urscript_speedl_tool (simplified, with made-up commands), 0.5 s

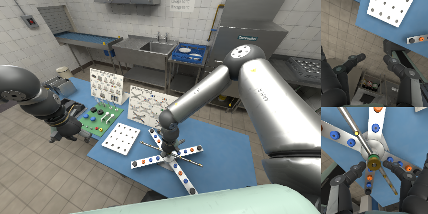R 53 628 236, 6 100 4, 71 -7 70, 36, tips 0 -28 145, 23 102 129, 0 26 146, -23 103 129. L -355 445 217, -9 100 1, 99 9 -6, 38, tips 0 29 145, 23 -102 129, 0 -27 146, -23 -102 130. Base. Head -7 47. Camera 779, 0 73 68, 100 0 0

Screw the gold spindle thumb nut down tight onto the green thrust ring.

right: speedl(in_tool([0.001, -0.002, 0.003, 0.00, 0.12, -1.64]), a=5)
right: rq_move(203)
right: set_thumb([0.000, 0.010, 0.000])
right: set_index([0.000, 0.000, 0.000])
right: set_middle([0.000, -0.010, 0.002])
right: set_ring([0.000, 0.000, 0.000])
left: speedl(in_tool([0.000, 0.001, 0.000, 0.00, 0.00, 0.00]), a=5)
left: rq_move(178)
left: set_thumb([0.000, 0.000, 0.000])
left: set_index([0.000, 0.000, 0.000])
left: set_middle([0.000, 0.000, 0.000])
left: set_ring([0.000, 0.000, 0.000])
set_base([0.000, 0.000, 0.000])
set_head([0.00, 0.00])
